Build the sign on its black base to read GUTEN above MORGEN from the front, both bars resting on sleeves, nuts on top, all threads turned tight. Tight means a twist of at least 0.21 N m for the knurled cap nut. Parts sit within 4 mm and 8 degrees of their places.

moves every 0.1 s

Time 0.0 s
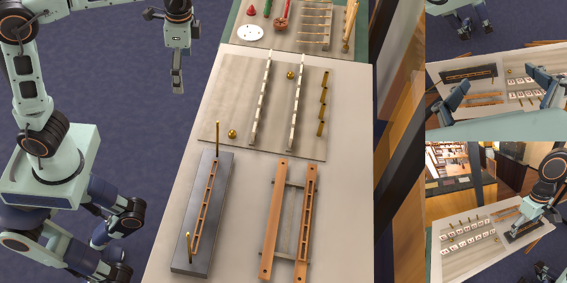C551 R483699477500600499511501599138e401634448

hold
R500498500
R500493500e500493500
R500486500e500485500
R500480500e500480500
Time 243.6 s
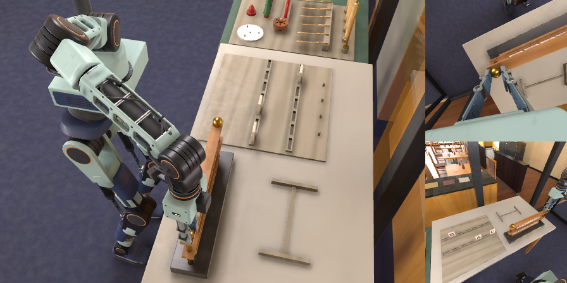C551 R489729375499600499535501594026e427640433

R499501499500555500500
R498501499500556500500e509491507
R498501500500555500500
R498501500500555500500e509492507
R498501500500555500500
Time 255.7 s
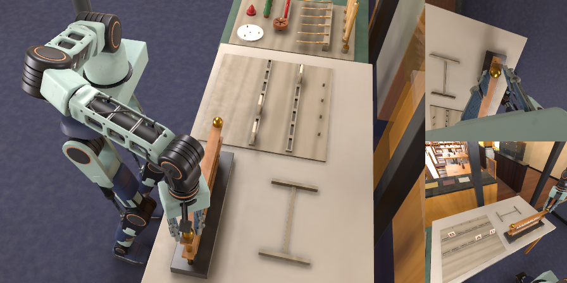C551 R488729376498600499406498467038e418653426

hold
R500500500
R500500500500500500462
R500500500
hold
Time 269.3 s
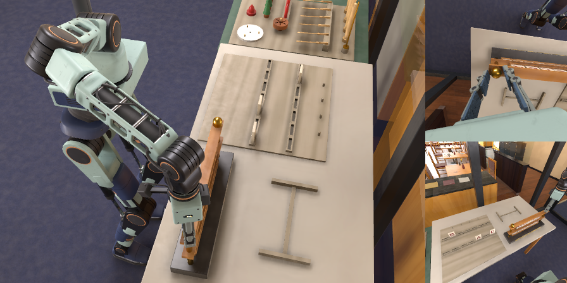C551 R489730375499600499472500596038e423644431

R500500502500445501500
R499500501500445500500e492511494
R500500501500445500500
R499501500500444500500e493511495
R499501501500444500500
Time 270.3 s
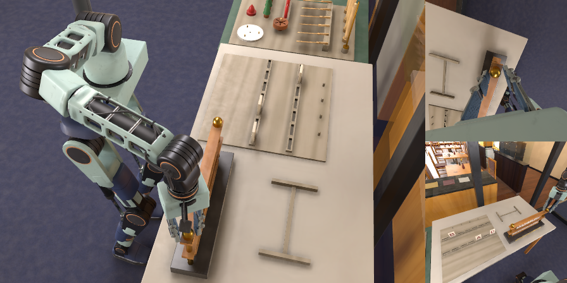C551 R488730376498600499406498465038e417653426

hold
R500500500500501500462
hold
hold
hold
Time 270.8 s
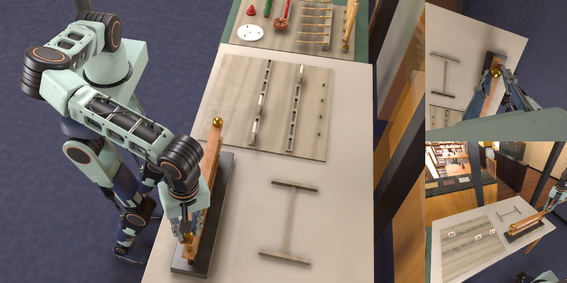C551 R488730376498600499406498466027e417653426

hold
hold
R499500500500503500500
R500500500500523501500e502499501
R500501500500544501500
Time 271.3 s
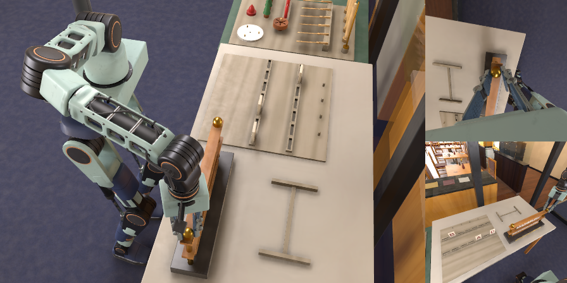C551 R488730376498600499402498480027e417653426

R500501500500553500500
R500501499500555500500
R500501499500556501500e507490505
R500501499500556501500
R500500499500556501500e507491505
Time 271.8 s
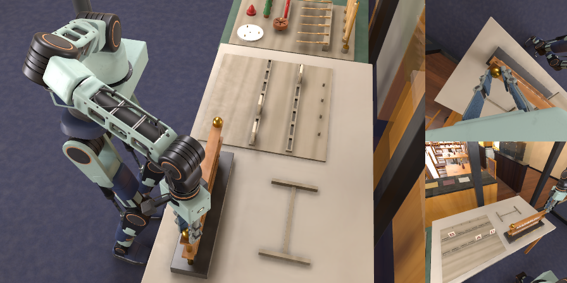C551 R489730376499600499439500580027e421647429

R500500499500555500500
R499500499500556500500
R499500499500555501500e509490506
R499500499500556501500
R499500499500556500500
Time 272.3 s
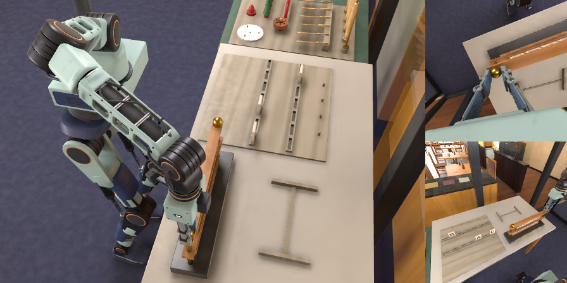C551 R489730375499600499529501596027e425642432

R498500499500555500500e508491506
R498500499500555500500
R498500499500556500500
R498500500500555500500e509492506
R498500500500555500500
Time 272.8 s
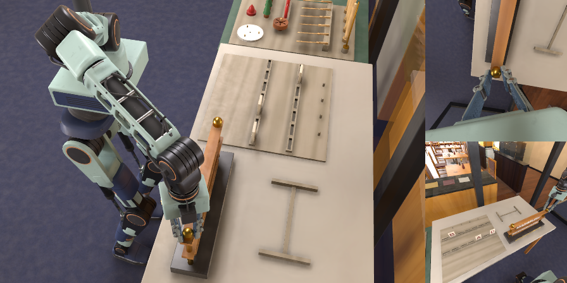C551 R489730375499600499599501513027e430637436

R498500500500555500500
R498500500500555500500e511493507
R498500500500556501500
R498500500500556500500e511493507
R499500502500556500500
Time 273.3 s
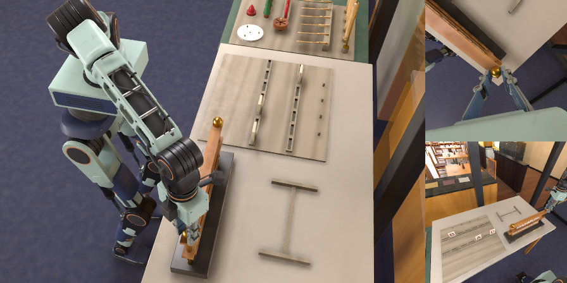C551 R488730375499600499570500429027e436633440

R500500502500556500500e511493507
R500500502500557500500
R500500501500557500500
R501499501500552500500e511498506
R501499500500533501500
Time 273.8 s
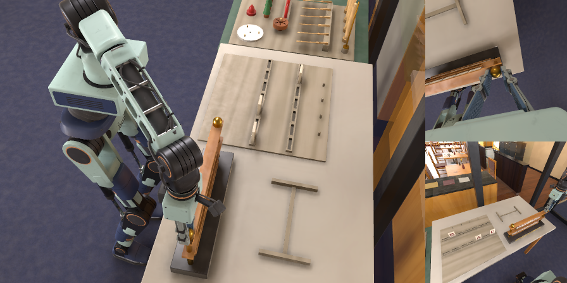C551 R488730376499600499470498405028e442629443

R500499500500513500500
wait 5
R499499499
hold
hold
R499499499500500500517
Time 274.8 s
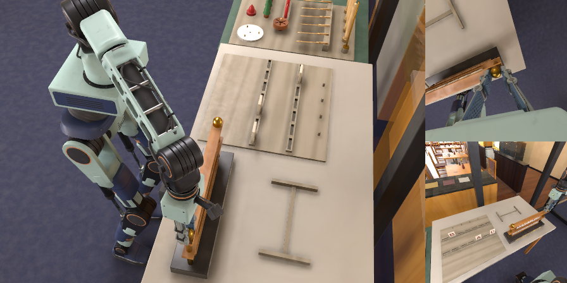C551 R488730376499600499466499406027e442630444

hold
hold
hold
hold
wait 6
R501501500
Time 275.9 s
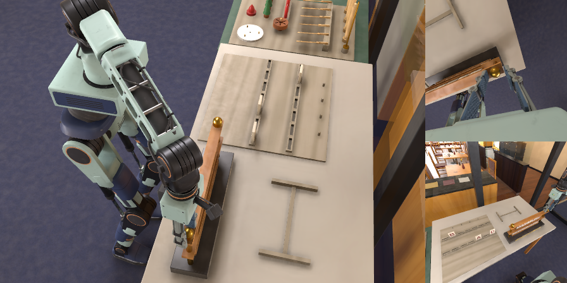C551 R488729375499600499466499406044e442630444

hold
R500500500
hold
R500498500
R500492500
R500483501
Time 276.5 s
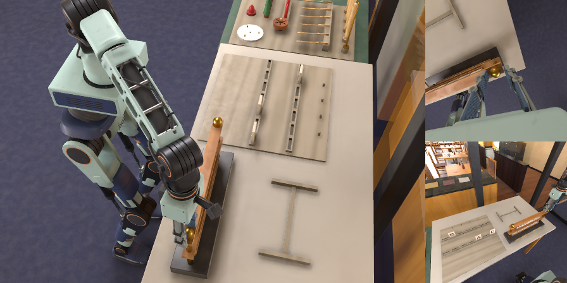C551 R488728375499600499465499406044e442629444

R498470503
R497461506
R493458512
R490461518
R490473518
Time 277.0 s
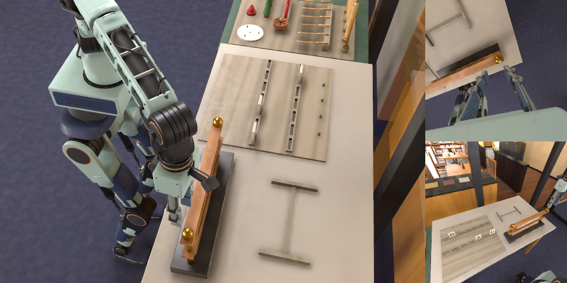C551 R485709381499600498465498406044e440620453

R493484514e491488512
R496493507
R498498502
hold
hold
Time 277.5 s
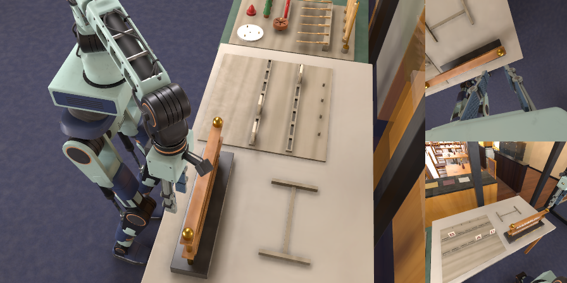C551 R483705385499600499465498406044e437617457

hold
hold
hold
hold
hold
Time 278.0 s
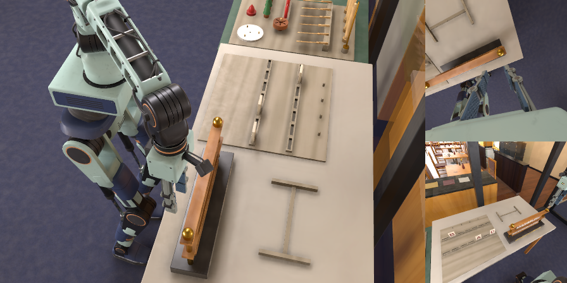C551 R483705385499600499465499406044e437617457

hold
hold
hold
hold
hold
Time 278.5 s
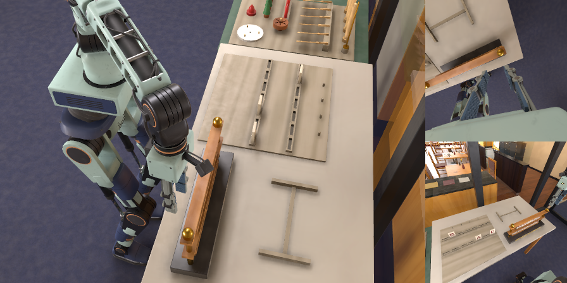C551 R483705385499600499465499406044e437617457

done
